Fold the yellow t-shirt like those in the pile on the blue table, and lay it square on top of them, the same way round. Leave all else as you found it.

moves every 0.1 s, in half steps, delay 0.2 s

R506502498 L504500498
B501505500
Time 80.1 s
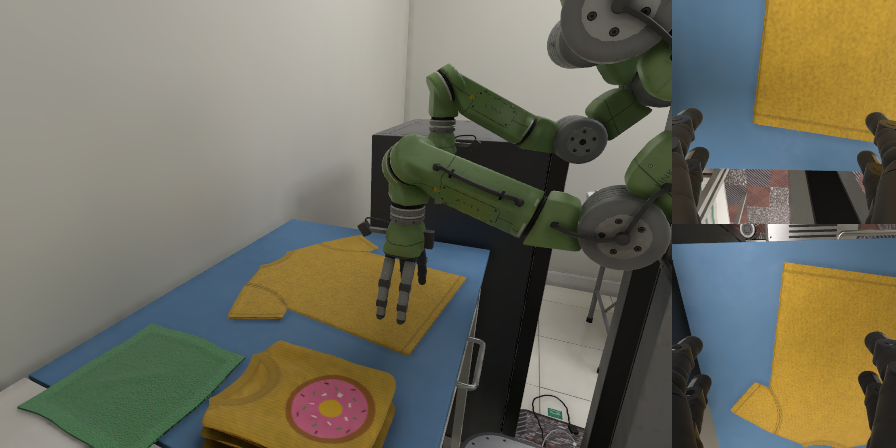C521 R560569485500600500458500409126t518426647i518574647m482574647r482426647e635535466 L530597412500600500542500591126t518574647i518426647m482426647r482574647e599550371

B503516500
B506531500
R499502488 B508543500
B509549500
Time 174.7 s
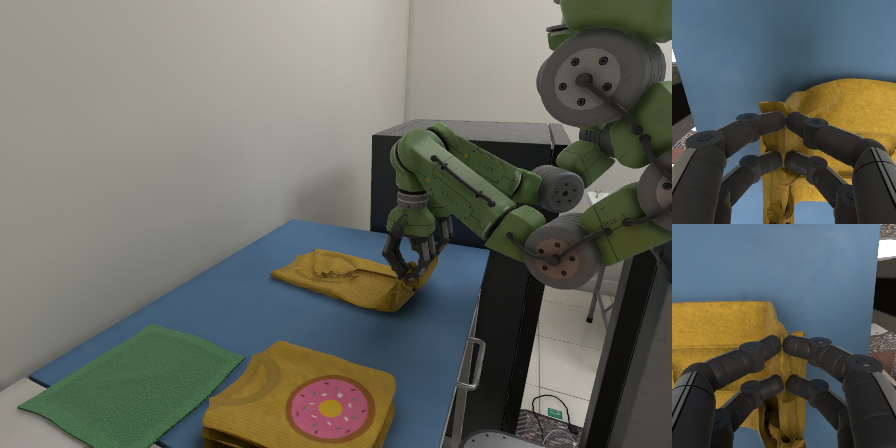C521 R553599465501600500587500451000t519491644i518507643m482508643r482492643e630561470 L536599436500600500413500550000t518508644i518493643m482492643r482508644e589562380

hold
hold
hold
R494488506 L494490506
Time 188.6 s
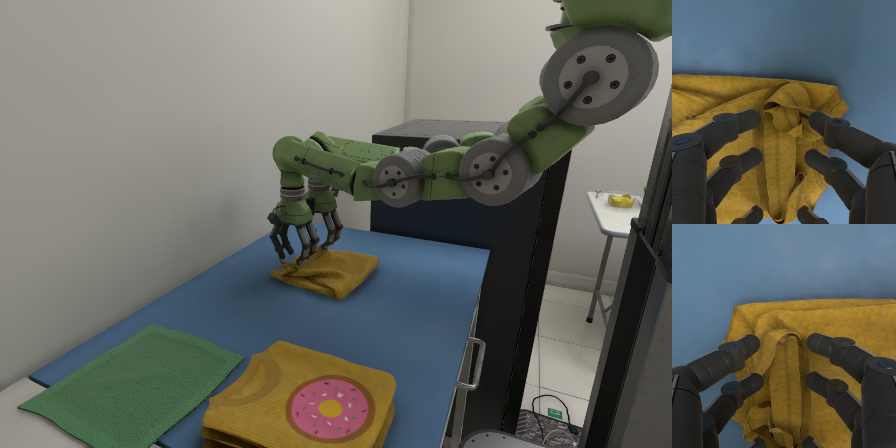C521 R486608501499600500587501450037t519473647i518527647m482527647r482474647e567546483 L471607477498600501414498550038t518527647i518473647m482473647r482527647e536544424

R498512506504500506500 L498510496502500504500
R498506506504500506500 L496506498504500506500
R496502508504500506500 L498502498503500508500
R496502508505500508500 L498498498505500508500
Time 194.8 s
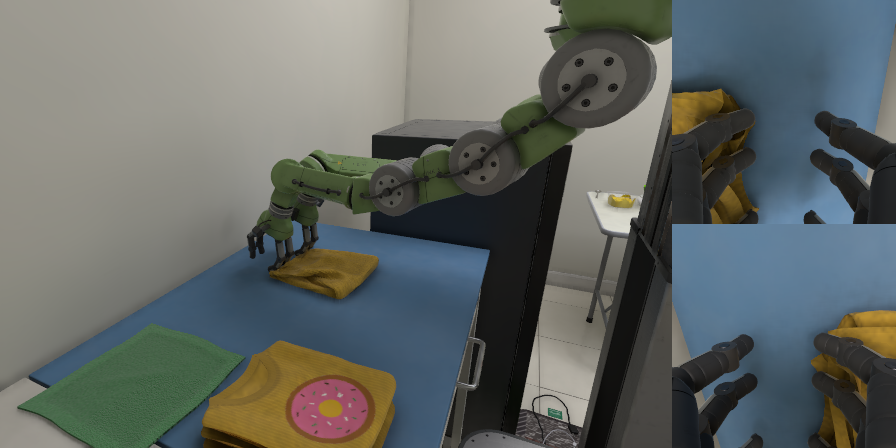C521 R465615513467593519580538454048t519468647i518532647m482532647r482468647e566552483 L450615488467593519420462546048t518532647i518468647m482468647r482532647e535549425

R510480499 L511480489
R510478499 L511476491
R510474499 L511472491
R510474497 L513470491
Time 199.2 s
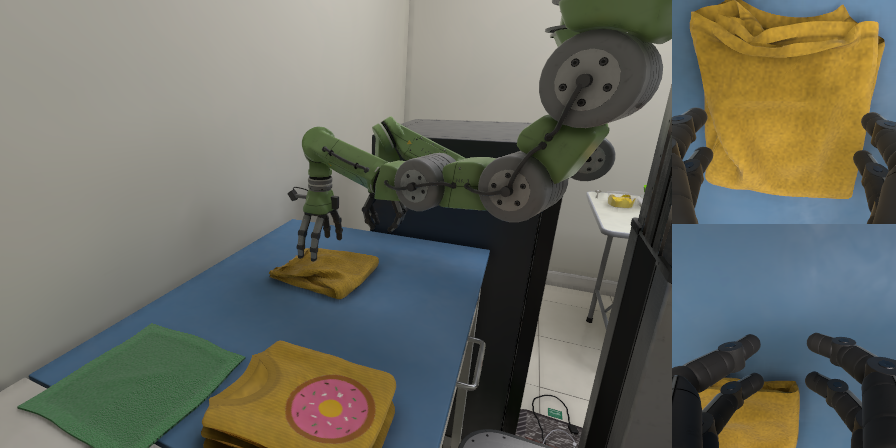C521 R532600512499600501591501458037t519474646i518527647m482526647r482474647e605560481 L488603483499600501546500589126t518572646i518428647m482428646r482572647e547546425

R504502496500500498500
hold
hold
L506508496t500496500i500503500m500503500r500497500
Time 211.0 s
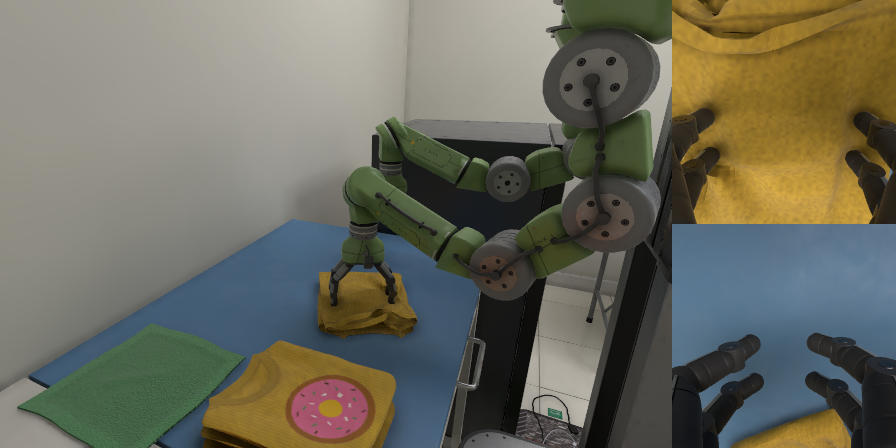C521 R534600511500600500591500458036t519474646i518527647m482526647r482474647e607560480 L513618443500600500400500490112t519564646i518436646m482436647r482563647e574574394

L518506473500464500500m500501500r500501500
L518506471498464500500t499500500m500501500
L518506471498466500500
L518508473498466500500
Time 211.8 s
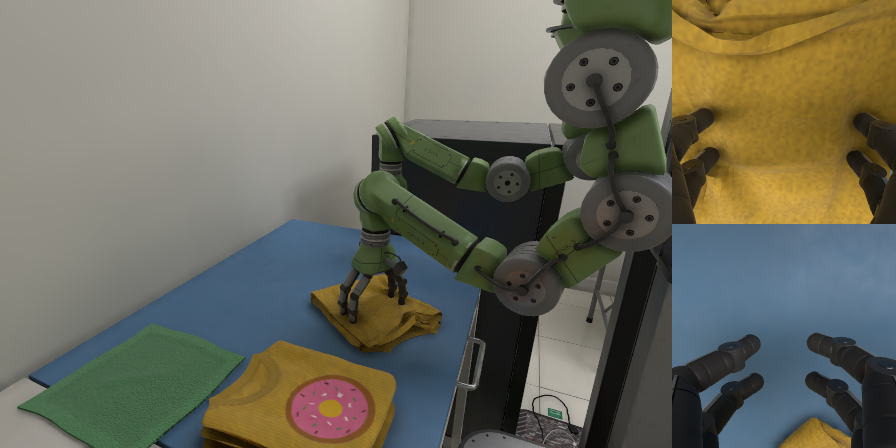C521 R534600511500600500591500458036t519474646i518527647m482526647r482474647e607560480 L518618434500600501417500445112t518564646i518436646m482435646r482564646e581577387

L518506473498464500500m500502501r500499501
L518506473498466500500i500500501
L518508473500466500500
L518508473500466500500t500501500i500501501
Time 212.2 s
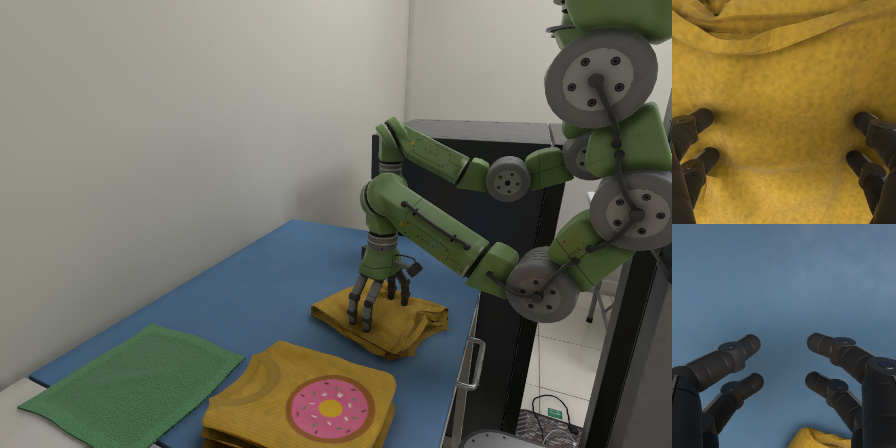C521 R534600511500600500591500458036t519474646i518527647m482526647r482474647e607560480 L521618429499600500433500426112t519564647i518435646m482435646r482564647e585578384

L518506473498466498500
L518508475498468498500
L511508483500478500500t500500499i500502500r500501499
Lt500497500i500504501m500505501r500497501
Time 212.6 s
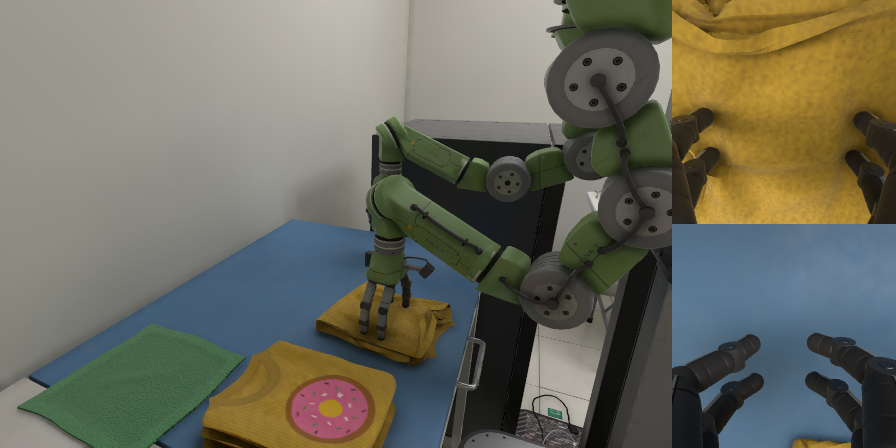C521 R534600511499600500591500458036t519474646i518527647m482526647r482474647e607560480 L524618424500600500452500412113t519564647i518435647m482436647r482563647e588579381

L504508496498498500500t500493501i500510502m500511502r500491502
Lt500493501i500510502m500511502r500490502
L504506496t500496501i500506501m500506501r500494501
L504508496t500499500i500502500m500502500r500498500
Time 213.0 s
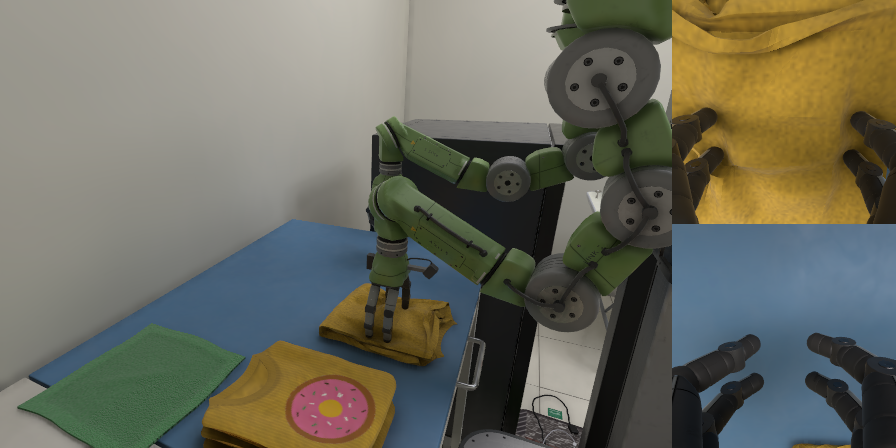C521 R534600511499600500591500458036t519474646i518527647m482526647r482474647e607560480 L525618423499600500458500409105t519560647i518439648m482441648r482560648e590579380

Lt500501500
Lt500501499i500500499m500500499r500500499
Lt500500499
hold
Lt500499500i500502500m500502500r500499500
hold
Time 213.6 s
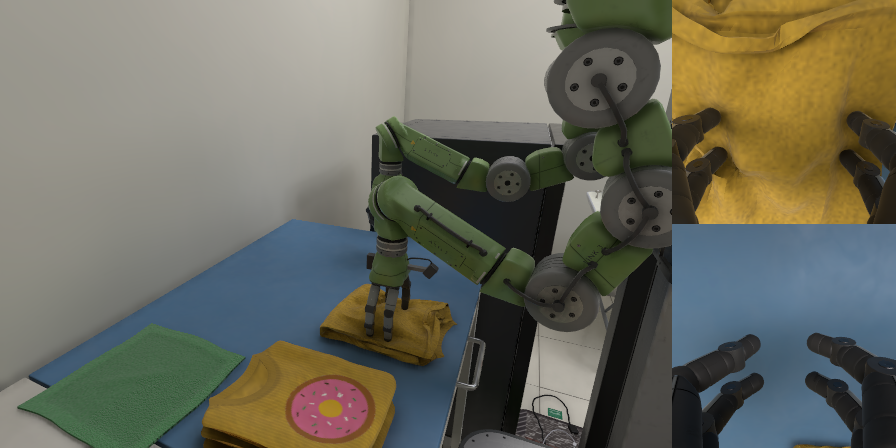C521 R534600511500600500591500458036t519474646i518527647m482526647r482474647e607560480 L525618423499600500459500409102t519558647i518440647m482442647r482558647e590579380

Lm500501500
Li500501500
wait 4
R504496498e471488512 L504500496e473496518
R504482498e471474512 L504488496e473482518
R504466498e471460512 L504470498e473466518
R506456496e469454514 L504458498e473456518
R506456496e469454514 L504456498t500504500i500498500m500496500r500504500e473454518
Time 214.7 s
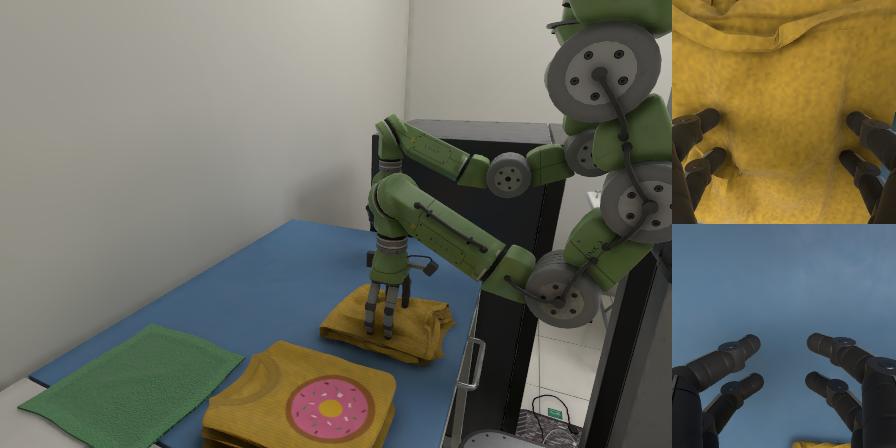C521 R534597511500600500591500458036t519474646i518527647m482526647r482474647e607557480 L525616423500600500459500409101t519558647i518441647m482442647r482558647e590578380

R506466498e469462514 L504468498t500506500i500495500m500494500r500506500e473464518
R506484498 L504484500m500494500e471482520
L502498500
hold
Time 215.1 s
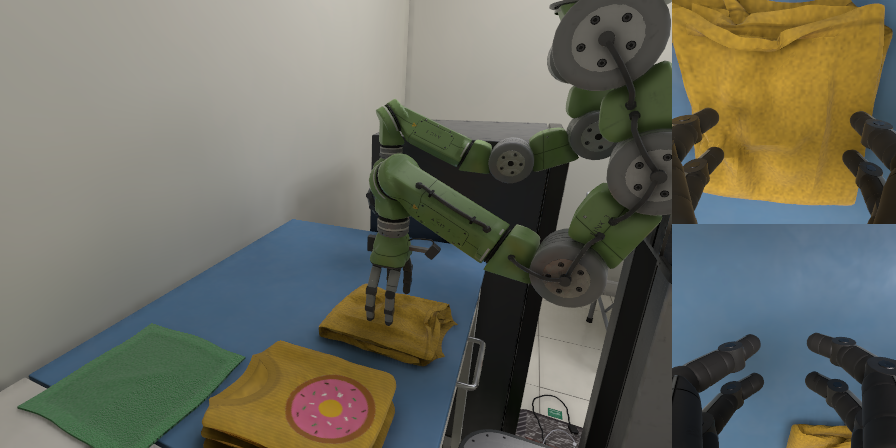C521 R534589511499600500591501458036t519474646i518527647m482526647r482474647e607548480 L525607423500600500459500409108t519562647i518438647m482438647r482562647e590569379

R504500498 L502502498
hold
hold
hold
L504502500 B500501500
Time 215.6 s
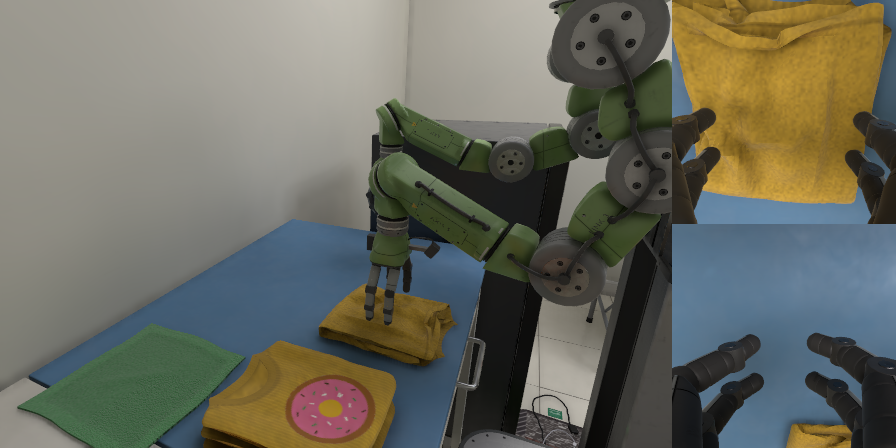C521 R534589511500600500591500458036t519474646i518527647m482526647r482474647e607548480 L525607423500600500459500409111t519564647i518437647m482436647r482563647e590568380

L504502504 B499502500
L504502506 B499504500
L503502508 B498505500
L505502510 B498506500
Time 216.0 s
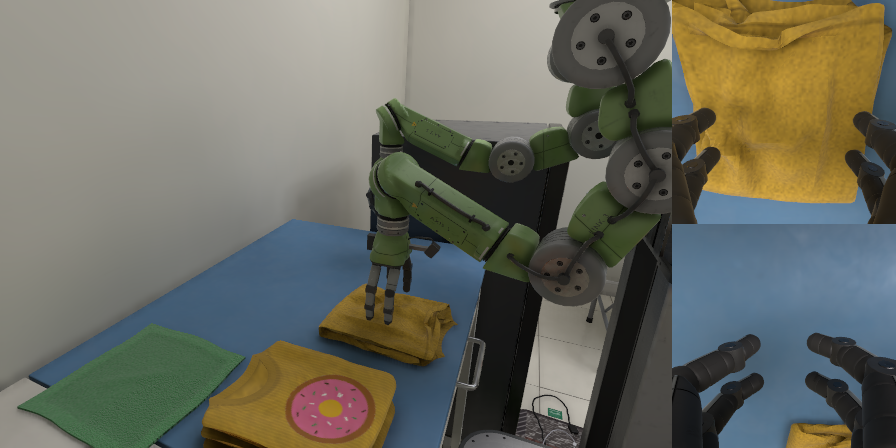C521 R534589511500600500591500458036t519474646i518527647m482526647r482474647e607548479 L525607423500600500459500409111t519564647i518437647m482436647r482563647e590568379

L505502514 B497507500
L505502518 B497509500
L505502520 B496510500
L505502520 B496511500
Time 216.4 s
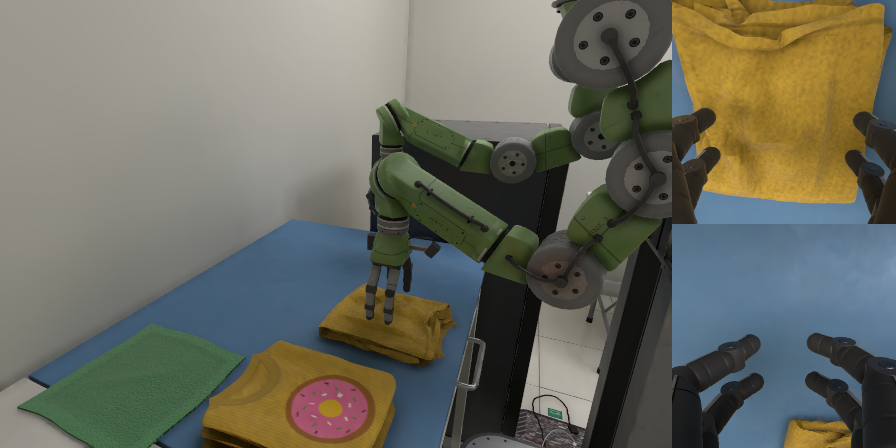C521 R534589508500600500591500458036t519474646i518527647m482526647r482474647e607548477 L525607423499600500459500409111t519564647i518437647m482436647r482563647e589568378

L505502522 B496512500
L506502526 B496513500
L506502528 B495514500
L506502528 B495515500
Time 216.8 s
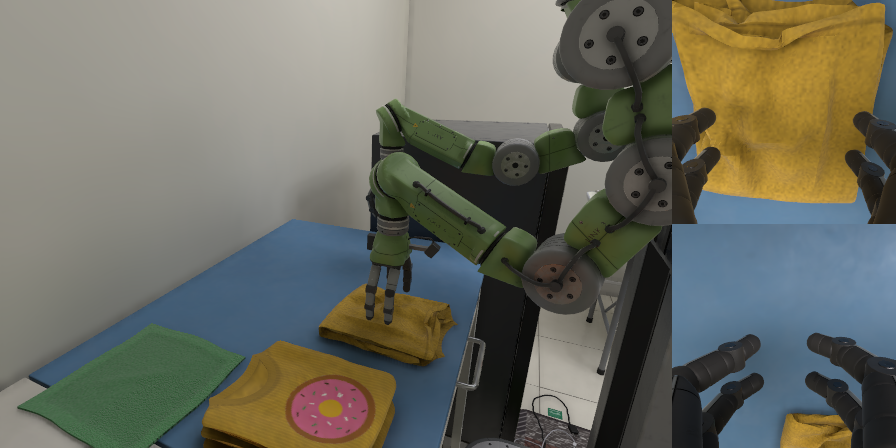C521 R534589503499600500591500458036t519474646i518527647m482526647r482474647e606548472 L525607423500600500459500409111t519564647i518437647m482436647r482563647e586569375

L508500529 B495516500
L506500530 B494516500
L506502532 B494516500
L506500532 B494516500
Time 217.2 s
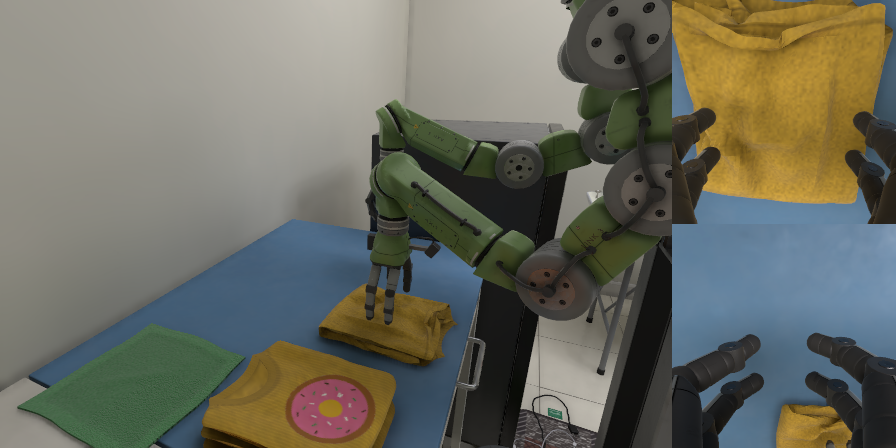C521 R533589496499600500591500458036t519474646i518527647m482526647r482474647e606548466 L525607423500600500459500409111t519564647i518437647m482436647r482563647e583569371

L508500533 B495516500
L508502535 B494516501
L506500534 B494516501
L506500532 B494516500
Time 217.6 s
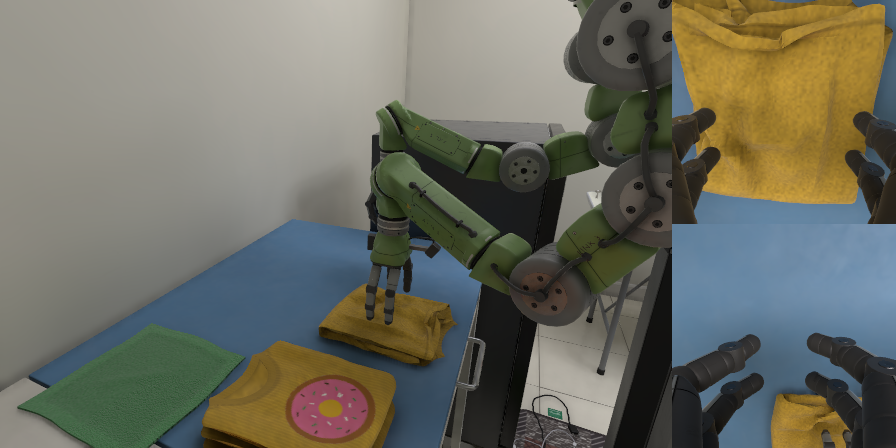C521 R532589489499600500591500458036t519474646i518527647m482526647r482474647e605548459 L525607423500600500459499409111t519564647i518437647m482436647r482563647e579569368

L506500530 B494516500
L506502528 B494516501
L502502526 B493515502
L503502524 B493514501
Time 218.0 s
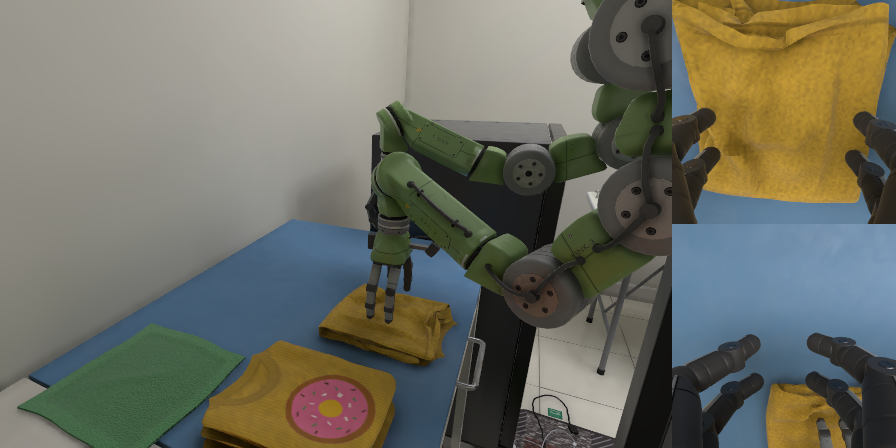C521 R532589483499600500591501458036t519474646i518527647m482526647r482474647e604548452 L525607424499600499458499409111t519564647i518437647m482436647r482563647e576568365

L503502522 B493513501
L503500520 B494513501
L501502520 B494512501
L501504518 B495510500
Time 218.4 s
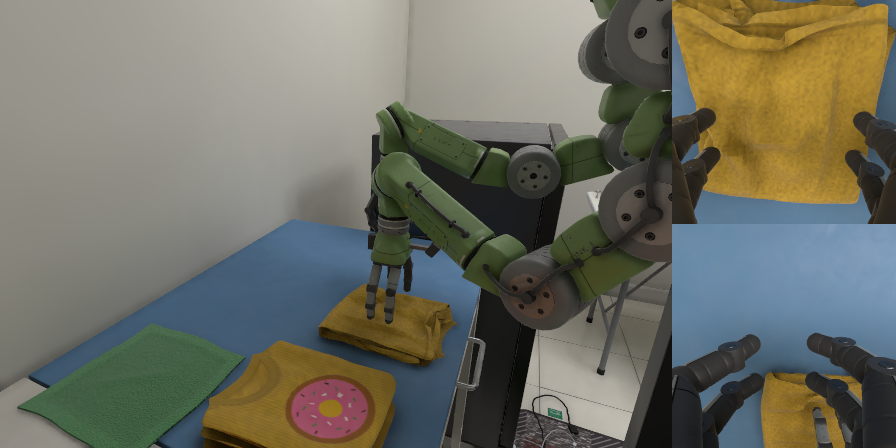C521 R531588476499600500591501458036t519474646i518527647m482526647r482474647e603548446 L525607424499600500459499409111t519564647i518437647m482436647r482563647e573568363

L501502516 B495509499
R498504500 L501502516 B496507499
L499502512 B497506498
L500502508 B498505498
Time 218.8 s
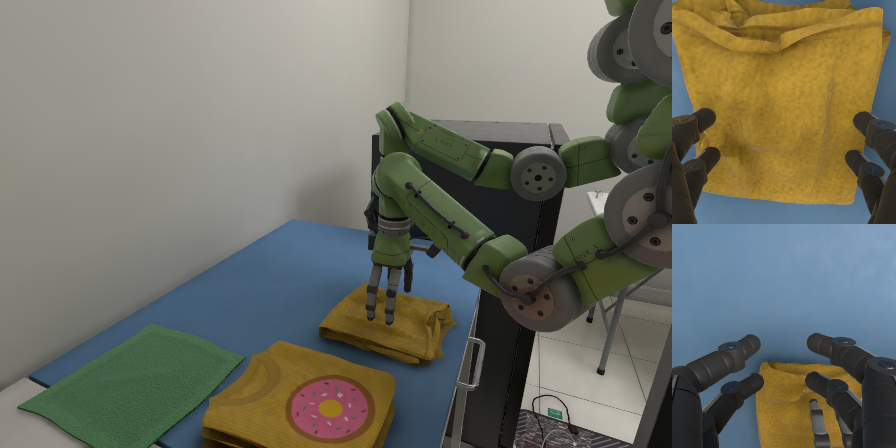C521 R531588471499600500591501459036t519474646i518527647m482526647r482474647e601548441 L526607423499600500459500409111t519564647i518437647m482436647r482563647e571567361

L500504506 B499504499
R498502500 L500504504
hold
hold
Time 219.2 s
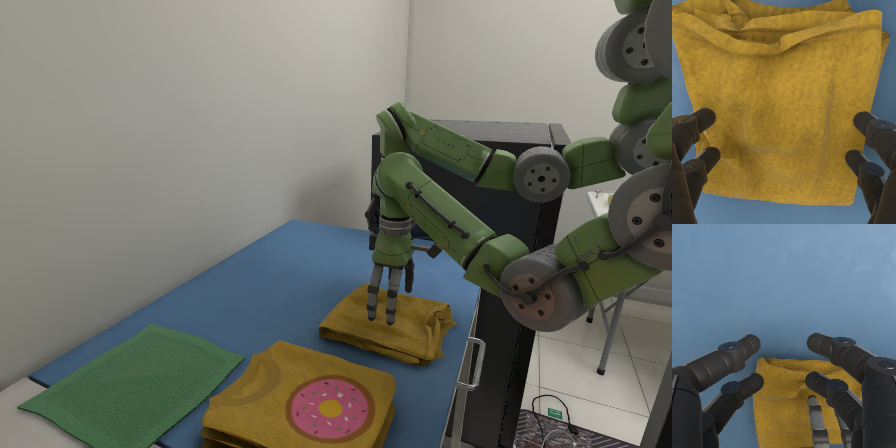C521 R531588468499600500591501458036t519474646i518527647m482526647r482474647e600548439 L526607422500600500459500409111t519564647i518437647m482436647r482563647e570567361

hold
hold
hold
hold
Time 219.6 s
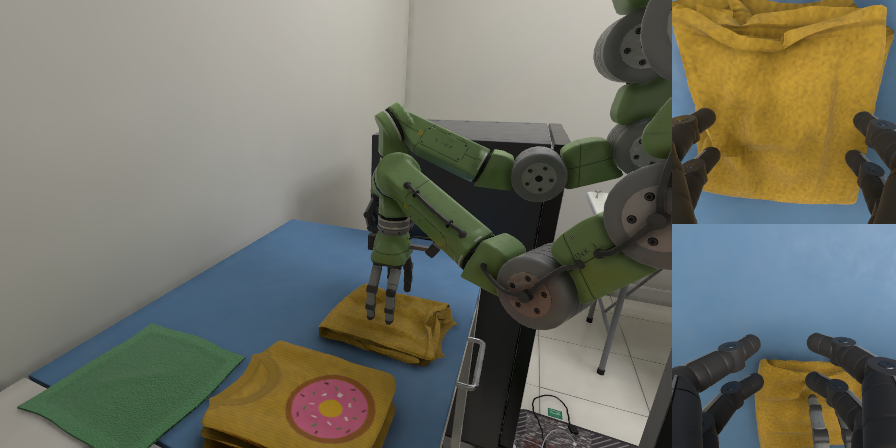C521 R530589470500600500591500458036t519474646i518527647m482526647r482474647e600548439 L525607423500600500459500409111t519564647i518437647m482436647r482563647e569567362

hold
hold
hold
hold
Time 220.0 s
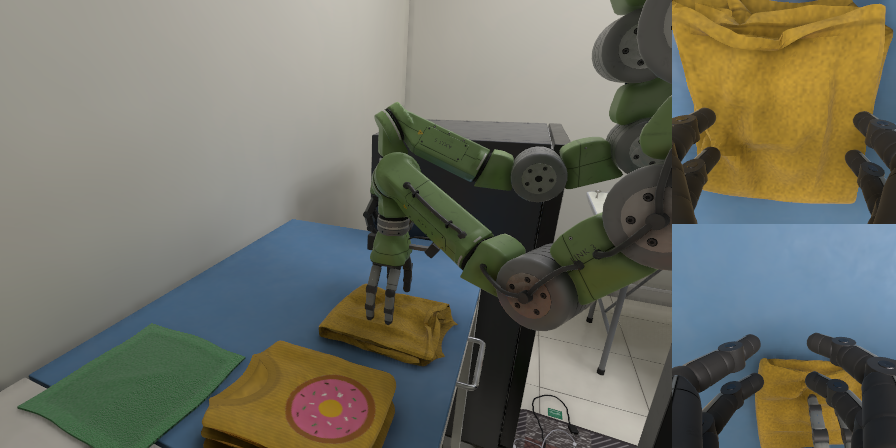C521 R530589469500600500591500458036t519474646i518527647m482526647r482474647e600548439 L525607423500600500459500409111t519564647i518437647m482436647r482563647e569567361

L500500498500502500500t500499500
R496502496500500498500i500499500 L494496494500512498500t500498500i500502500m500501500
R492504494498500496500 L489492491500522496500t500492501i500511502m500510502r500491502
R491504491498500496500 L485490491500528496500t500498500i500502500m500502500r500499500
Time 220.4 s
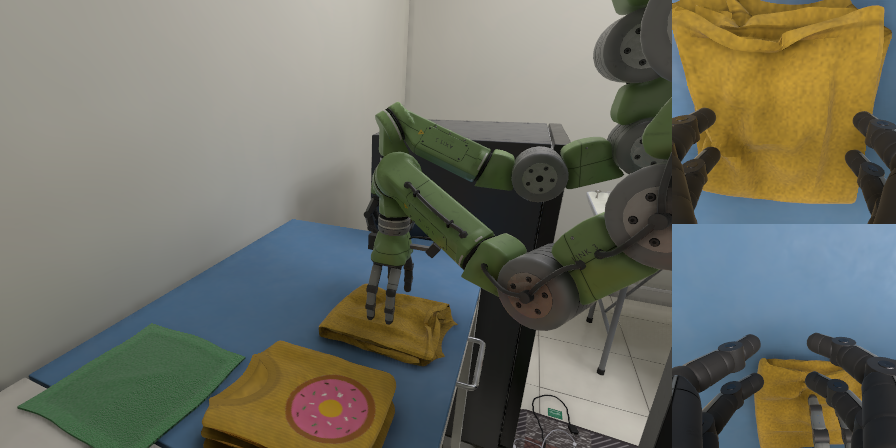C521 R530589469500600500591500458036t519474646i518527647m482526647r482474647e600548439 L525607423500600500457500410110t519563647i518437647m482436647r482563647e569567361

R491506491498500496500 L483490491500528496500t500498499i500503499m500503499r500495499
R491506491498500496500 L485490491500530496500t500499499i500502499m500501499r500500498
R489506491498500496500i500499500m500499500r500501500 L485490491500530496500t500496500i500504500m500503500r500497499
R489506489t500501500 L485490491500528496500i500505500m500504500r500496500
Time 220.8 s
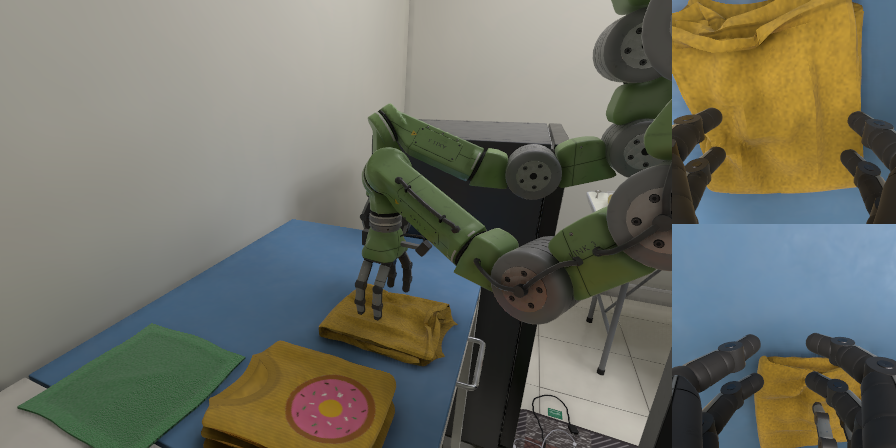C521 R528590468503600498591497458036t519474646i518526647m482526647r482474647e597547440 L522605422503600500441501420100t519559647i518442647m482441647r482558647e567565362

R489506489498500498500 L484492493500528496500t500494500i500505500m500507500r500495500
R491508489498500496500 L482494493500530496500t500492500i500504500m500504500r500495500
R489506489498500496500 L482494493500530498500t500496500i500505500m500504500r500495500
R489508489498500496500i500501500 L482494493500528498500t500494500i500505500m500504500r500495500
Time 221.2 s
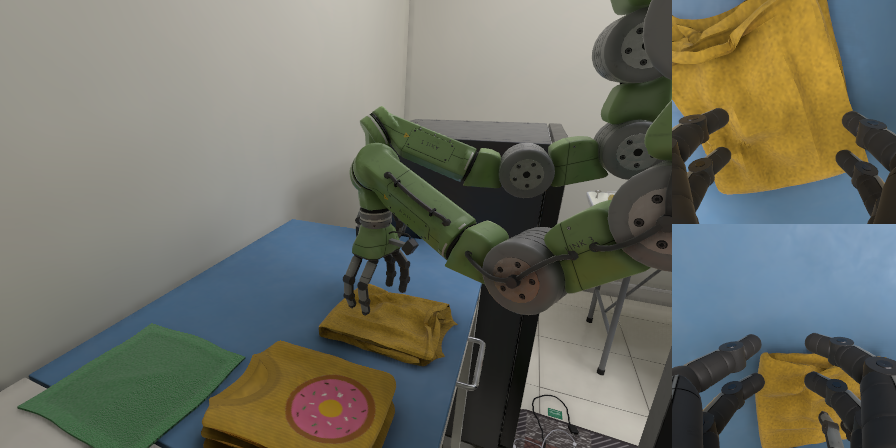C521 R525591467506600497591494458034t519475646i518525646m482525647r482475647e594546440 L519603420506600499425504434089t519553647i518448647m482447647r482554647e565562363

R489508487498500496500i500499500m500499500r500501500 L482496493500528496500t500493500i500505500m500507500r500495500
R489508487498500496500i500500501m500499500r500501500 L480498495500528496500t500493500i500505500m500504500r500495500
R489510487498500496500i500500501m500500499r500500501 L480498497500528496500t500493500i500505500m500505500r500495500
R487508487498500496500i500501500m500501500r500499500 L480500497500528496500t500496500i500505500m500505500r500495500
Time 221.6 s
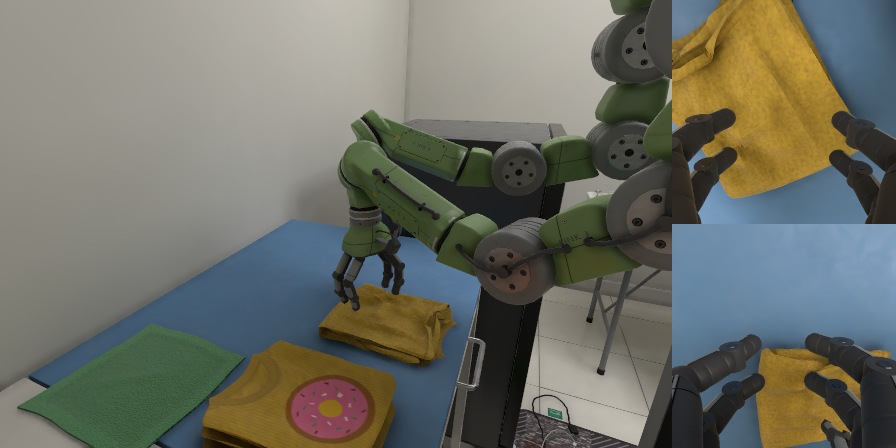C521 R523592465509599496590490459034t519475646i518525647m482525647r482475646e590545441 L515601420508600497413506451075t519545647i518453647m482452647r482548647e562559365

R487510487498502496500i500500499m500501500e480496507 L480500497500530494500t500499500i500505500r500495500e475470518
R485508487498502496500 L478500497502530494500t500497500i500505500m500505500r500495500
R485508485498500496500i500498500m500499500r500501500 L476500497502528492500t500495500i500505500m500505500r500495500
R483510481498498494500i500499500r500501500 L474504498502526492500i500505500m500505500r500495500
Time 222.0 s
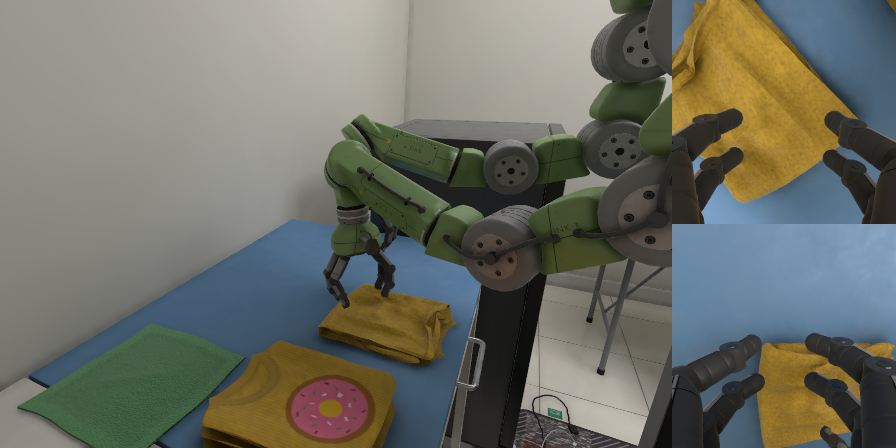C521 R520594463512599494590486458034t519475646i518525647m482525646r482475647e586544441 L510601420511599495405510471065t519540647i518459647m482457647r482542647e558555367

R483510481498500494500 L470502500502526492500t500495500i500505500m500505500r500495500
R481512481496500496500i500501500 L470502500502528492500t500497500i500504500m500505500r500495500
R481512479496500496500 L470502500504528492500t500496500i500505500m500505500r500495500
R481512479498500496500 L470504500504528492500m500505500r500495500
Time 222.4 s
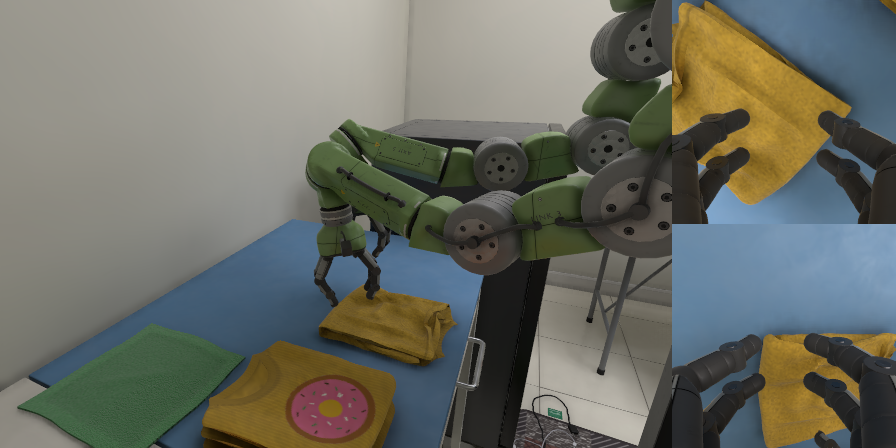C521 R516596460517598493589482458033t519475646i518524646m482524646r482475647e581543441 L504601420516598494402516490053t519534647i518465647m482463647r482536647e552551370

R483512479498500496500i500499500 L470504500502528494500t500492498i500511498m500511498r500489498
R483514481498500496500t500503499i500494499m500495499r500506499 L472504500502528494500t500482495i500524493m500524493r500476493
R485516481496500494500t500501500i500499500m500500501r500501500 L476506501502528492500t500497500i500503500m500503500r500498500
R485516483498500494500i500501500m500501500r500499500 L478506501504528492500t500501501i500500501m500500501r500500501
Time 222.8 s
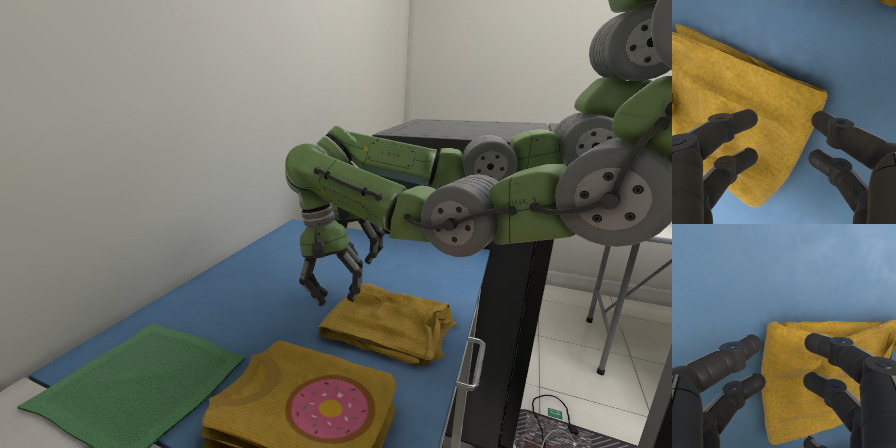C521 R512599456520597491588478459033t519475646i518524647m482524646r482476647e576542441 L498602421521598492403521511037t519527646i518474646m482473646r482527645e545546373

R487518485498500496500 L482506501504528492500t500505502i500493503m500494503r500506503
R491518485498500496500m500501500 L486506499502528492500t500501501
R495520488496500496500i500499500m500499500r500501500 L492510498502526494500r500501501
R497526490496500496500i500500501m500500501r500500501 L496518498502516494500
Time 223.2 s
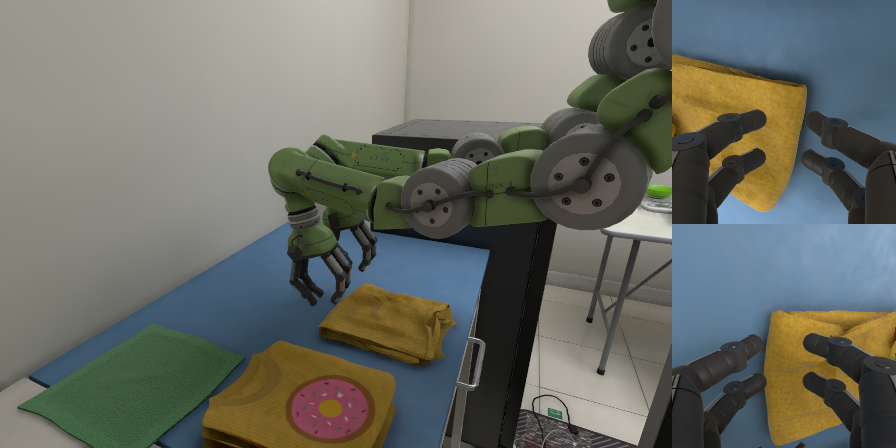C521 R508602453525596489587473460032t519476646i518524646m482524646r482476646e570541441 L493604422525596490409527531031t519524646i518477646m482476646r482524646e539541377

R496528494498500496500i500500501r500500501 L500526496500506496500
R500520496i500501500r500499500 L500518496
Rr500500499 L504508494500500500500
R504500496m500500499
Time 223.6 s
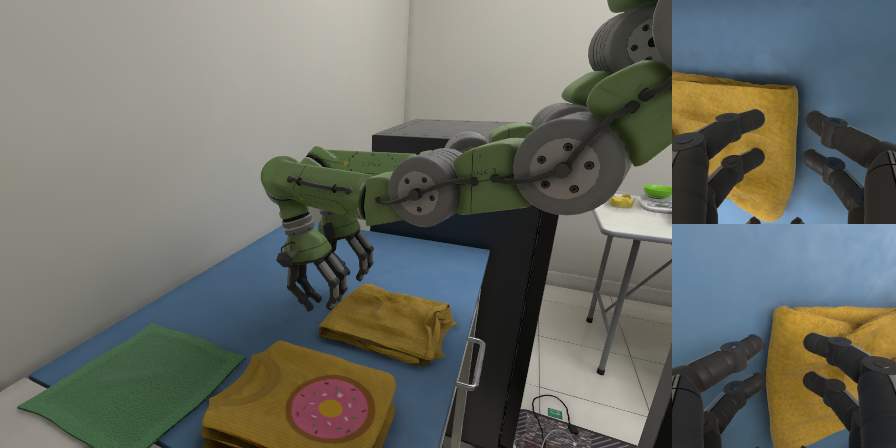C521 R507608452528595487586469460032t519476646i518524647m482524647r482476647e566540442 L491608422528595487414531540032t519524646i518476646m482476646r482524646e535538380

hold
R504500496 L504500496
R502508498 L502508496
R502516498 L502516496
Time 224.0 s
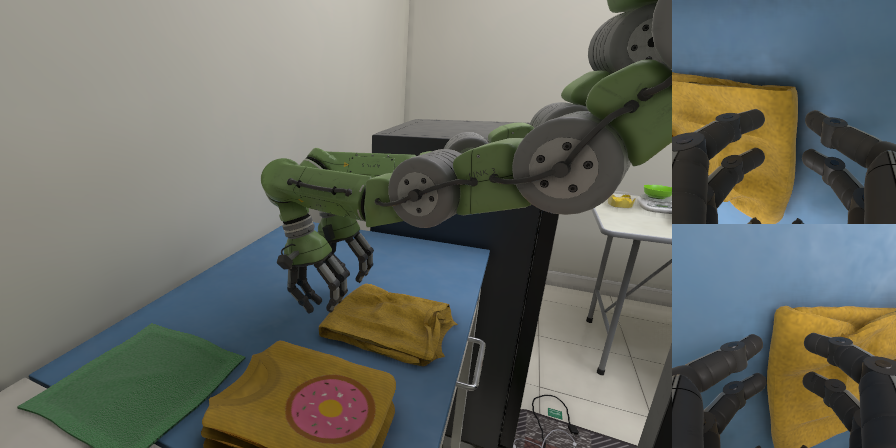C521 R507608451528595487586469460032t519476646i518524647m482524646r482476646e566540441 L492608422528595487414531540032t519524646i518476646m482476646r482524646e535538380

R502522498 L504522494
R504522496 L504522494
R504522496 L504520494
R504520496 L504520494
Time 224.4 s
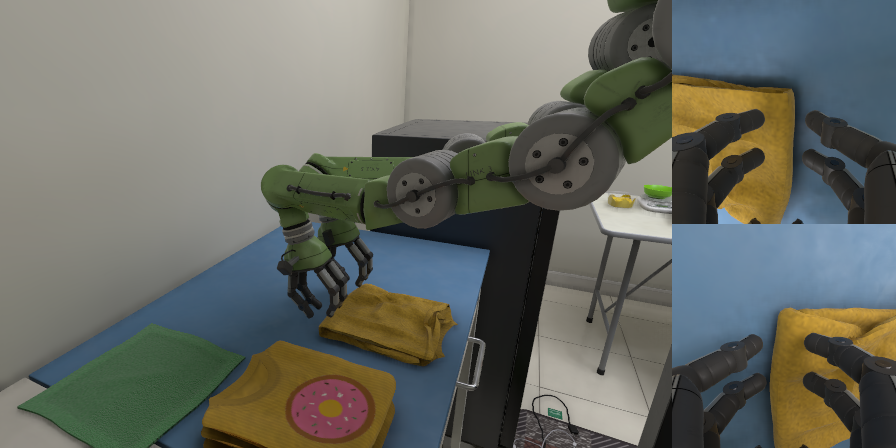C521 R507612452528595487586469460032t519476646i518524647m482524646r482476646e565541442 L491612422528595487414531540032t519524646i518476646m482476646r482524646e534539380

R504520496 L506522492
R504520498 L504518494
R504512498 L504512494
hold
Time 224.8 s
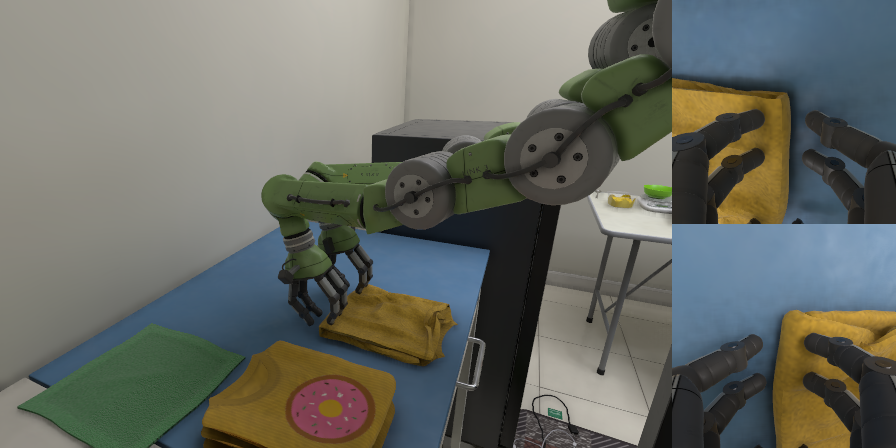C521 R507616451528595487586469460032t519476646i518524647m482524646r482476646e564542442 L492616422528595487414531540032t519524646i518476646m482476646r482524646e533539381

hold
R506500496500502500500
hold
hold
hold
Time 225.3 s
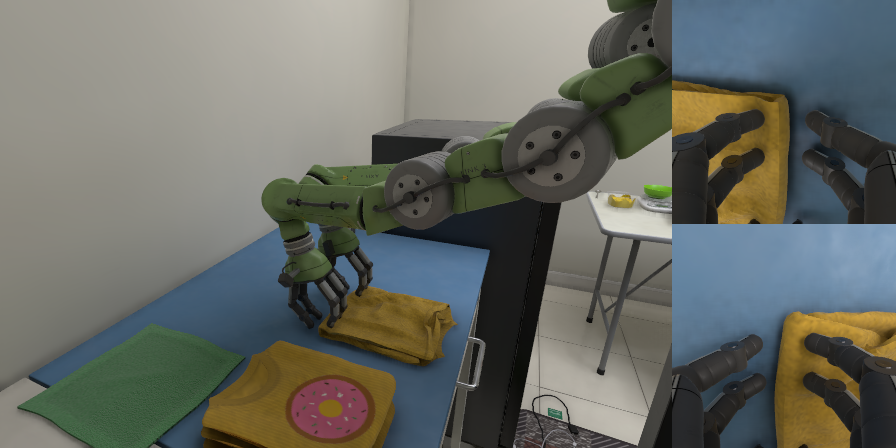C521 R507617451528595487586469460033t519476646i518525647m482524646r482476646e564542442 L491617422528595487414531540032t519524646i518476646m482476646r482524646e533539381

hold
L506498492
R504498496
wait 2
L504498494
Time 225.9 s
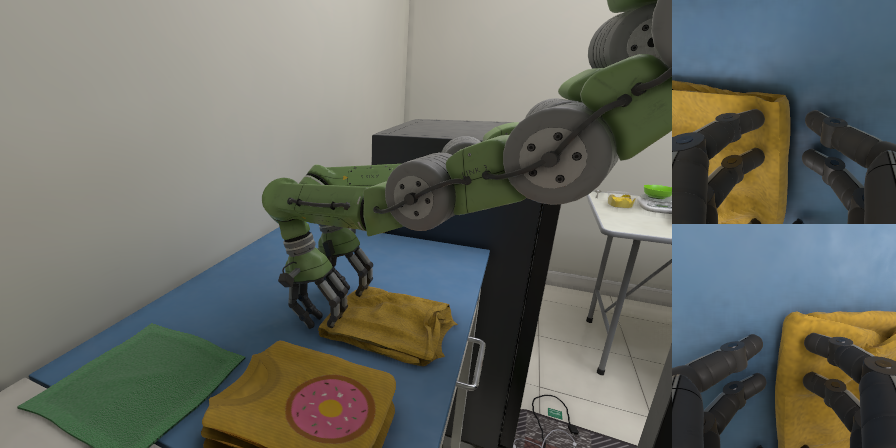C521 R507617451528595487586469459033t519476646i518525647m482524646r482476646e564542442 L492617422528595487414531540032t519524646i518476646m482476646r482524646e534540381

hold
L504500494
R504502496 L506502492
R506506496 L506502492
R506506496 L506504492
R506506496 L506504494
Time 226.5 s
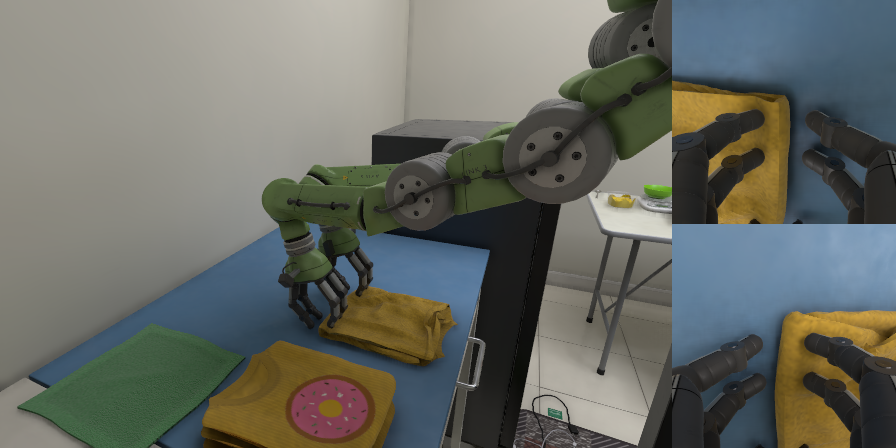C521 R507617451528595487586469459033t519476646i518525647m482524646r482476646e564542442 L492617422528595487414531540032t519524646i518476646m482476646r482524646e534540381

R504504496 L506502494
R506506496 L506502494
Ri500499500
Rt500499501
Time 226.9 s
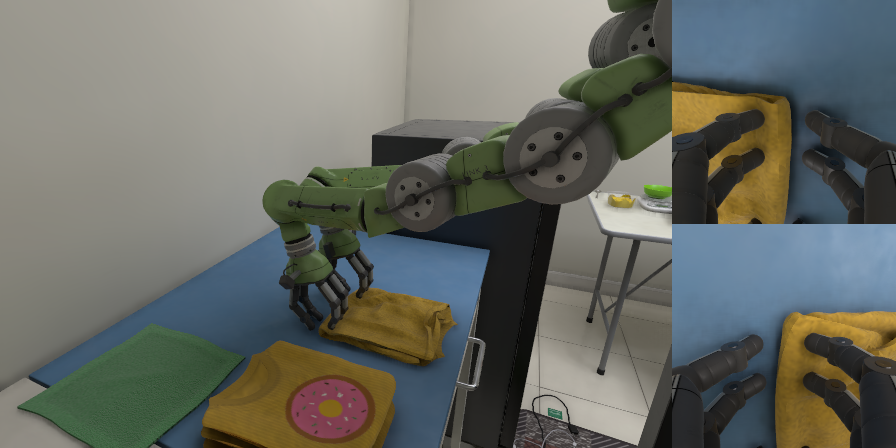C521 R507618451528595487586469459032t519476646i518525647m482524646r482476646e564543442 L492618422528595487414531540032t519524646i518476646m482476646r482524646e534540381

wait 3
R508506495t500500501i500498499m500499500r500501500 Lt500499500i500502500m500502500r500498500
Rt500505499i500491498m500492498r500508498 L506502492t500493498i500510497m500510497r500489497
Rt500510497i500483495m500484495r500516495 Lt500487495i500519493m500520493r500480493
Rt500510497i500483495m500483495r500516495 Lt500485495i500522492m500522492r500478492
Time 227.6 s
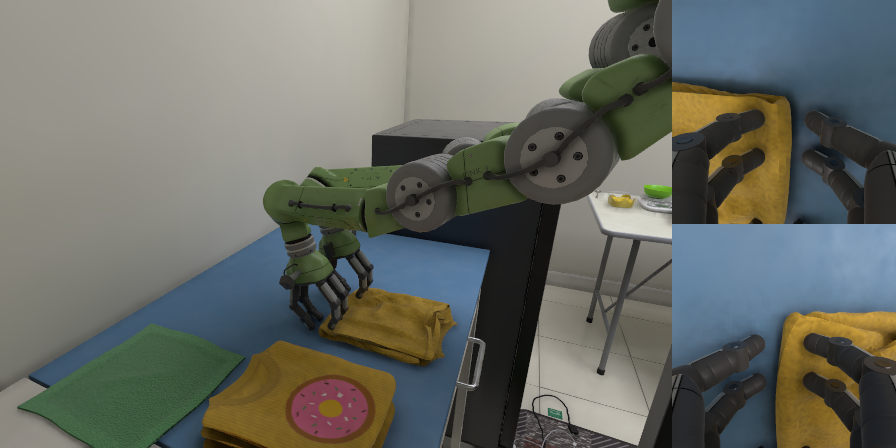C521 R507618451528595487586470459029t519478646i518523646m482524646r482477646e565543442 L492618422528595487414531540029t519523646i518477646m482477646r482523646e534540381

R506502496i500490497m500491497r500509497 L504500494t500492499i500511497m500512497r500489497
R506504496t500493503i500511504m500510504r500490504 Lt500497501i500503501m500505500r500496500
Rt500490504i500515505m500513505r500488505 L506502494t500499500i500501501m500502500r500498500
R506504496t500491503i500515505m500513505r500488504 Lt500499500i500500501m500501500r500499500
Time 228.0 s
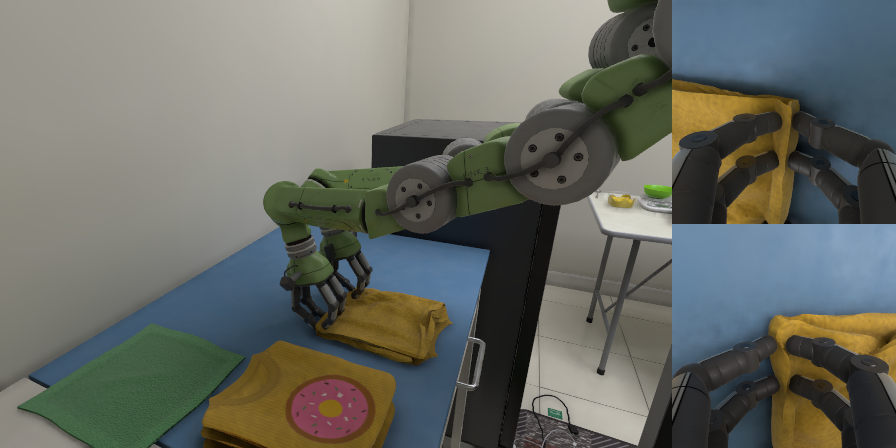C521 R508619451528595487586469459006t519487644i518510643m482511643r482488643e565543442 L492619421528595487414531540006t519513644i518491642m482489643r482511643e534540380

Rt500491503i500510503m500508503r500494502 Lt500500501i500499501m500500501r500500501
Rt500491503r500494502 L504502494t500501501i500498501m500499501r500501501
Rt500491503m500502500r500494502 L504504494t500501501i500498501m500499501r500501501
Rt500490503i500500499m500500499 Li500498501m500499501r500501501
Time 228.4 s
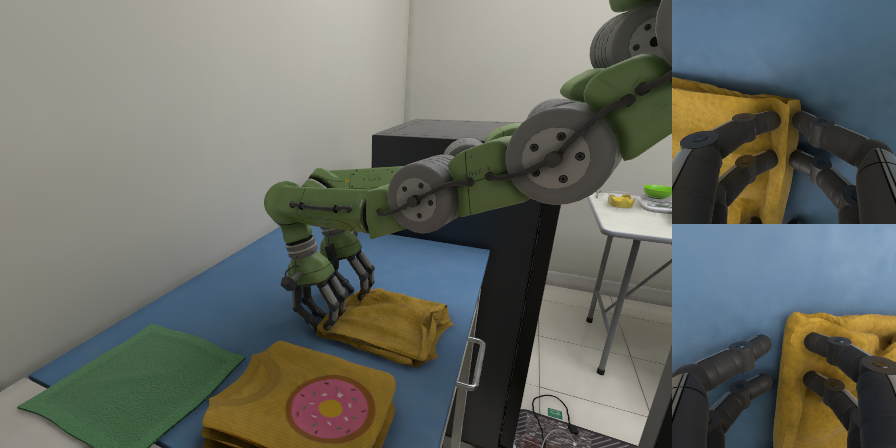C521 R508619451528595487586469459026t519483646i518525648m482525648r482481646e565543442 L493619421528595487414531540008t519513645i518489644m482488645r482512645e534540381

Rt500498501i500495498m500494498r500500501 Li500498501m500498501r500501501
Rt500503499i500488496m500488496r500506498 L504504494t500502501i500496502m500497501r500503501
Rt500507498i500484495m500483495r500511496 Lt500504501i500495502m500495501r500505501
R506504496t500508497i500484495m500484494r500513495 Li500495501m500495501r500505501
R506502496t500494502i500503502m500504502r500495502 Lt500506501i500495501m500496501
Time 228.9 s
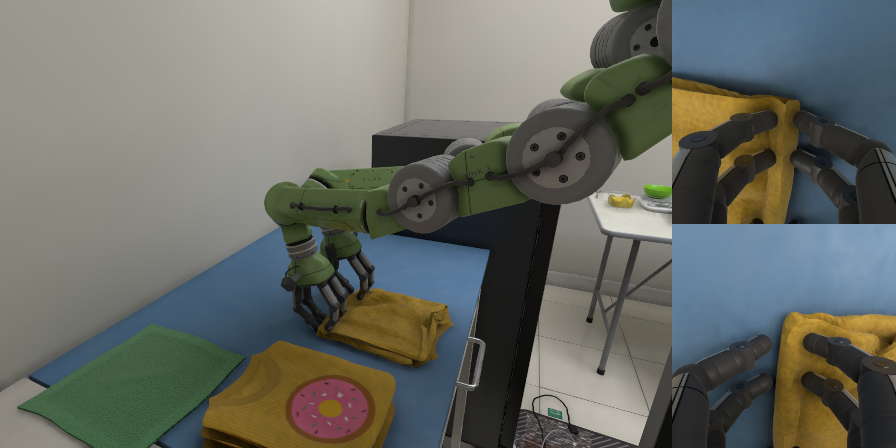C521 R508619451528595487586469459021t519484645i518521646m482520646r482483646e565543442 L493619421528595487414531540011t519514646i518487645m482486646r482514646e534541381

Rt500491503m500508503r500491503 Li500496501m500497501r500504501
R504504496t500494503i500505503m500505503r500494503 Lt500504502i500499501m500500501r500502501
R506508496t500496502m500501501r500499501 Lt500500501i500504499m500504499r500497499
R506508496t500501500i500494498m500493498r500506499 Lt500495499i500510497m500510497r500491497
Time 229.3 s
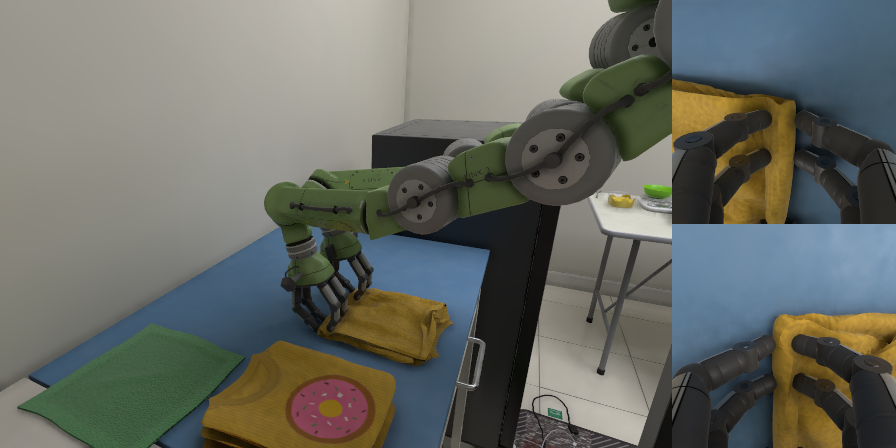C521 R508619451528595487586469459014t519485645i518516645m482516646r482484645e565544442 L493619421528595487414531540018t519516645i518482647m482481647r482516646e534541380

Rt500506498i500488495m500487495r500511496 Lt500492497i500514495m500514495r500486495
R506506496t500510496i500482492m500482492r500517493 Lt500488495i500519492m500519492r500481492
R506504496t500509497i500484494m500484494r500515494 L506502494i500516493m500516493r500485494
Rt500513494i500479490m500477489r500522489 Lt500487494i500519491m500519491r500482491
